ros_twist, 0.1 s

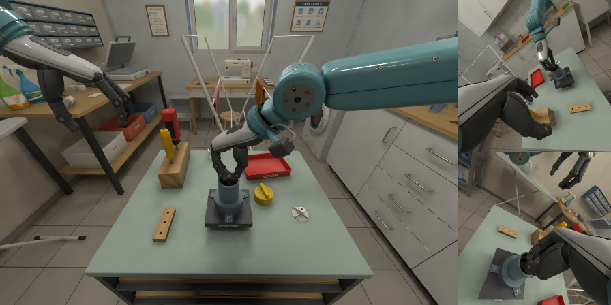R 476 -1 1024, 0 0 -100, 42 91 0, 4, tips 15 35 124, 24 54 125, 6 55 125. L 491 253 1152, 0 0 -100, -42 91 0, 64, tips 15 -7 125, 24 -86 126, 6 -86 125. Base. Head 0 35. Camera 197 0 1283, 82 0 -57, 0 -100 0

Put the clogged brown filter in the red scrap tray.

right_twist: {linear: {x: 0.000, y: 0.000, z: 0.140}, angular: {x: 0.00, y: 0.00, z: 0.00}}
right_gripper: {position: 0.000}
right_thumb: {thumb_x: 0.000, thumb_y: 0.000, thumb_z: 0.000}
right_index: {index_x: 0.000, index_y: 0.000, index_z: 0.000}
right_middle: {middle_x: 0.000, middle_y: 0.000, middle_z: 0.000}
left_twist: {linear: {x: 0.211, y: -0.042, z: -0.020}, angular: {x: -0.08, y: -0.09, z: 1.13}}
left_gripper: {position: 0.064}
left_thumb: {thumb_x: 0.000, thumb_y: 0.000, thumb_z: 0.000}
left_index: {index_x: 0.000, index_y: 0.000, index_z: 0.000}
left_middle: {middle_x: 0.000, middle_y: 0.000, middle_z: 0.000}
cmd_vel: {linear: {x: 0.000, y: 0.000}, angular: {z: 0.00}}
head: {pan: 0.00, tilt: 0.00}
